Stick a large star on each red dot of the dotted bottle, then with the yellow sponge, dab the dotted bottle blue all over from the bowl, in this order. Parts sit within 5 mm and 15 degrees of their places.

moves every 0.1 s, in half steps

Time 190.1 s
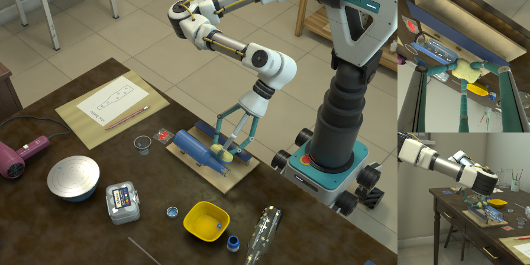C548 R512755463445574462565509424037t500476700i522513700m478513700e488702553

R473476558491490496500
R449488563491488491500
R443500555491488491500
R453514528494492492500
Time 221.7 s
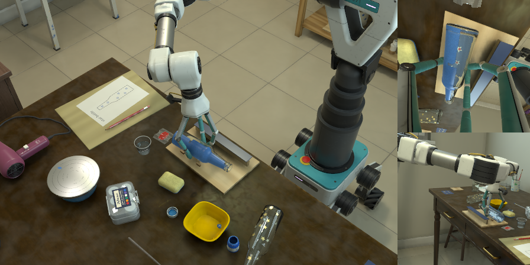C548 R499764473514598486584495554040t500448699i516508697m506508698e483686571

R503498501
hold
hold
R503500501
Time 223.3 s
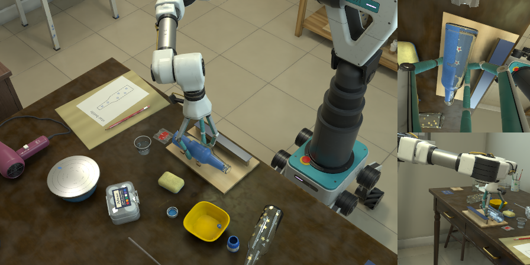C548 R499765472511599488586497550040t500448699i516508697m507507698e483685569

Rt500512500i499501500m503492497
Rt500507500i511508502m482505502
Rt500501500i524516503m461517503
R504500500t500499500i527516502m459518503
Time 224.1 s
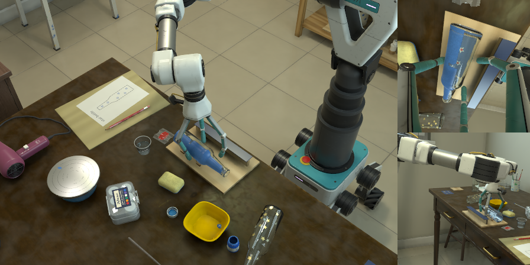C548 R499765472511599488586496551088t500448699i540520699m453527699e483685569

R501498506502498504500i512513500
R497496508500492509500i511513499
R492490511502484517500i510512499
R488486513501476524500i509510499
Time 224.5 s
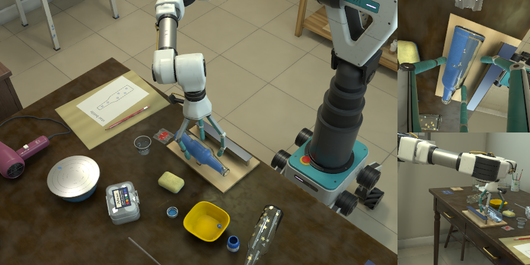C548 R498765473507599489584500555093t500448699i547527699m454526699e483684569

R484484513501472529500i506508500
R484482513500472531500
R486484512495476531500i495496501
R494490510487486531500i493492500
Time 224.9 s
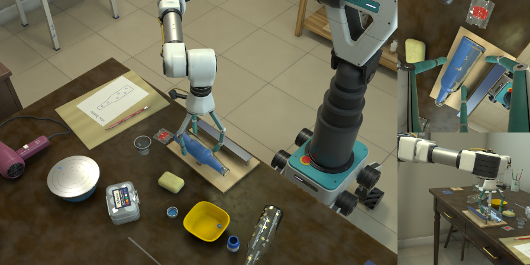C548 R494763475491599489573514567099t500448699i553534699m454526699e483681570

R502498508478492531500i493492500
R508506507471498532500i496496500
R510508506470500530500
R509508504471500528500
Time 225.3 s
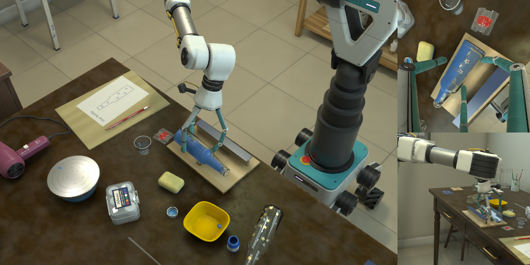C548 R493763475473593475566537566092t500448699i546527699m454526699e483681577

R508504503479500520500
hold
R504500500496500504500
hold
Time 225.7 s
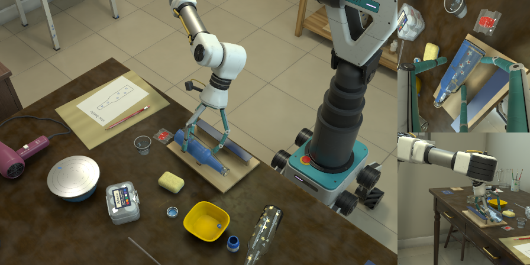C548 R493764475465587466562548562092t500448699i545527699m454526699e484682580

R503498501
hold
hold
hold
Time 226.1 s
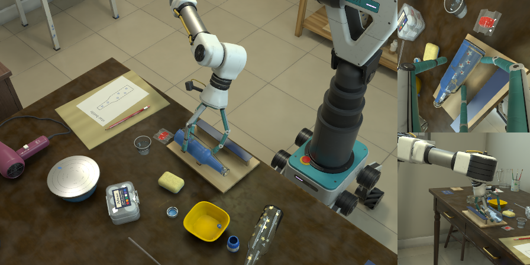C548 R493764475465587466562549562092t500448699i545527699m454526699e484682580

R502496499
hold
hold
R504496500503500496500
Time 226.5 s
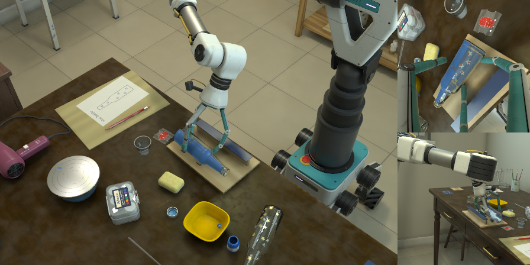C548 R493764475465587466562549562092t500448699i545527699m454526699e484682580

R506494499508500494500e498490492
R506494499509502491500
R505494497509502491500
R506496499507502492500
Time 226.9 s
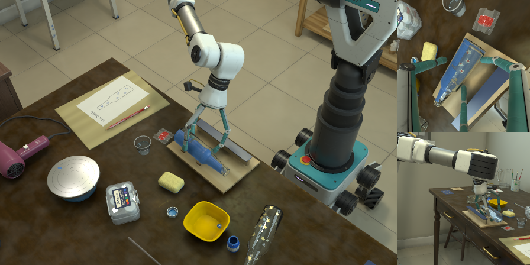C548 R494763475469590470564543563092t500448699i545527699m454526699e483681578

hold
R504498500502500499500
hold
hold
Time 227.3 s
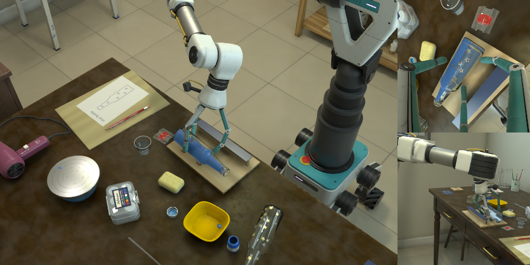C548 R494763475471591472565541564092t500448699i545527699m454526699e483681577

Rt500503500i498498500m503498500
Rt500505500i496497500m504497500
Rt500505500i496497500m504497500
Rt500505500i496498500m504498500
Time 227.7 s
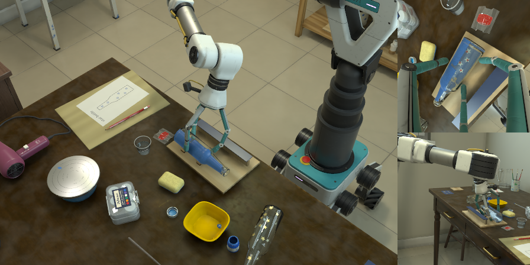C548 R494763475471591472565541564084t500452699i542524699m458524699e483681577

Rt500505500i496498500m505498500
Rt500505500i496498500m504498500
Rt500505500i496498500m504498500
Rt500499500i496497500m504497500
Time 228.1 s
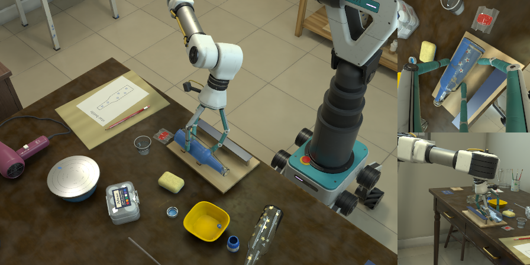C548 R494763475471591472565541564075t500456699i538523699m463522699e483681577

Rt500499500i496497500m504497500
Ri496497500m504497500
Ri496497500m500499500
R502496499i496497500m499500500
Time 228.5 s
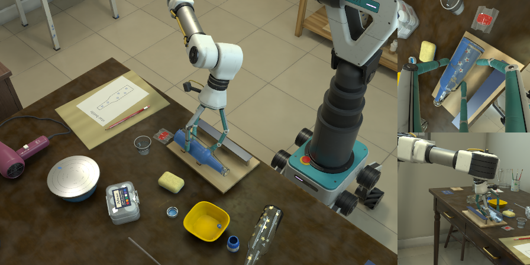C548 R494763475471591472565541564071t500454699i535521700m465520700e483681577

Ri496497500
Ri496497500
Ri496497500
Ri495497500
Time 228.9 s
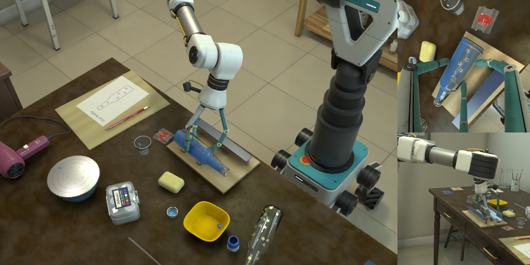C548 R494763475471591472565541564071t500454699i533520700m465520700e483681577

hold
Ri495496499
hold
Ri495496499
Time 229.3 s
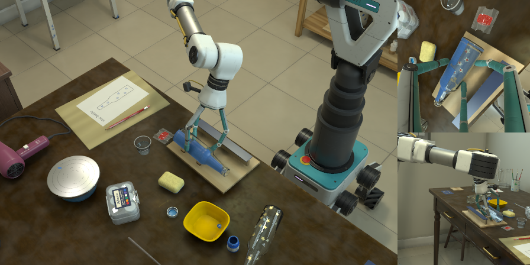C548 R494763475471591472565541564069t500454699i531519700m465520700e483681577

Rt500503500i496497499m504498500
Rt500508499i491493498m510495498
Rt500512498i486490496m514492497
Rt500513498
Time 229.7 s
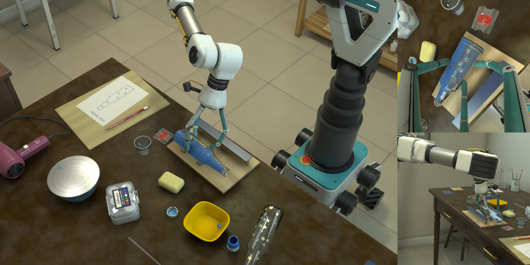C548 R494763475471591472565541564063t500455699i528519699m471519699e483681577

Rt500514498i487489496m508492498
Ri489488498m506491499
Rt500513499i490487498
hold
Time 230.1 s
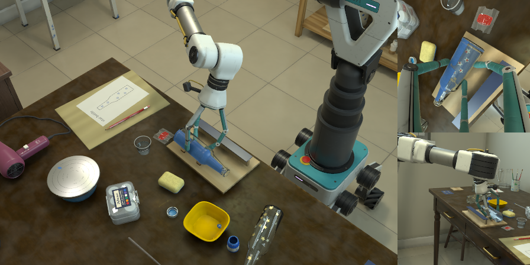C548 R494763475471591472565541564061t500456699i527519699m472519699e483681577

Ri491486497m506490499
hold
hold
R502492499504500498500m504490498
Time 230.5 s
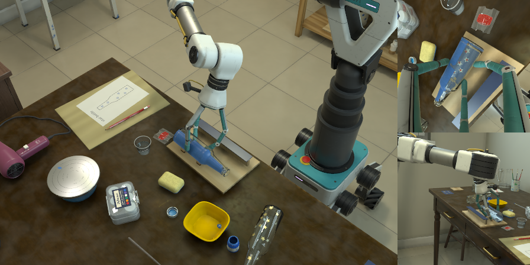C548 R494763475471591472565541564061t500455699i527518699m472518699e483681577

R503488496506500495500
R501486493513500487500
R498486492521502479500t500514498i492486497m504491498
R497488490527500473500
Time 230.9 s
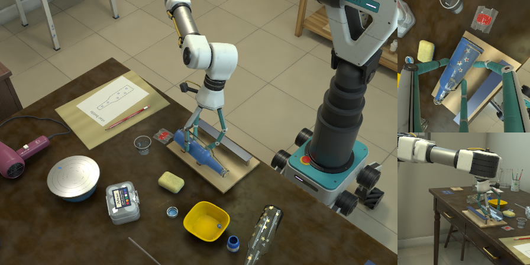C548 R494762475477595479568531566061t500455700i527518699m471517699e483680574

R496488491530500470500
R496490491530500470500i493487497m503492499
R496490491530500470500
R496492491530500470500
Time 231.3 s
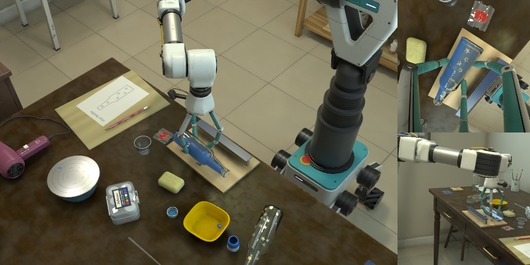C548 R494761475495600496571506570061t500454699i527517699m471517699e483680565

R494492492530500470500m502491498
R495494494530500470500
R495494494530500471500
R496496493530500471500
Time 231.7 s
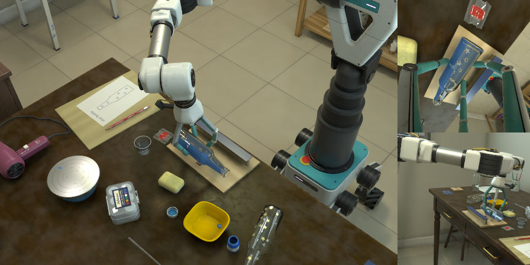C548 R494760475515598514570479568061t500454699i527517699m470516699e484682553

R496496491530500471500
R496496491530500471500
R495496494529500472500
R497500495522500478500
